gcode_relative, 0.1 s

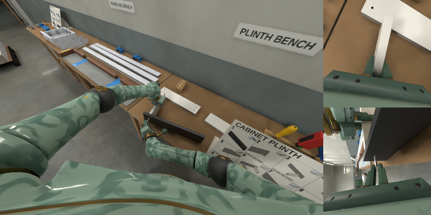R 424 163 63, 83 43 -37, -14 -48 -87, 9. L 605 112 53, 33 -9 -94, -27 -96 0, 18. Base. Head 9 53. Camera 104 12 671, 60 10 -79, 16 -99 0

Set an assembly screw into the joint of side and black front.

T1 G91 G1 X1.7 Y-0.8 Z-0.1 A0.0 B0.0 C0.0 S0.0
T2 G91 G1 X0.0 Y0.0 Z0.0 A0.0 B0.0 C0.0 S0.4
